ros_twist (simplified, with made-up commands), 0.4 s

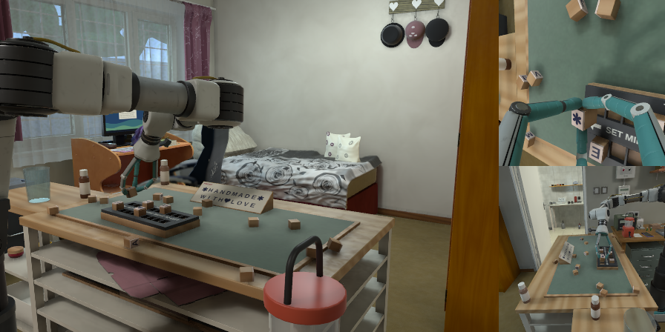R 571 163 94, 15 54 -83, -49 -69 -53, 19, tips 0 -6 200, 6 4 200, -31 18 202. Base. Camera -362 -863 398, 84 52 -17, 53 -85 0

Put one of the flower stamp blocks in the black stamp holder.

twist: {linear: {x: -0.001, y: 0.000, z: -0.036}, angular: {x: 0.00, y: 0.00, z: 0.08}}
gripper: {position: 0.005}
thumb: {thumb_x: 0.000, thumb_y: 0.000, thumb_z: 0.000}
index: {index_x: 0.000, index_y: 0.000, index_z: 0.000}
middle: {middle_x: 0.000, middle_y: 0.000, middle_z: 0.000}
cmd_vel: {linear: {x: 0.000, y: 0.000}, angular: {z: 0.000}}
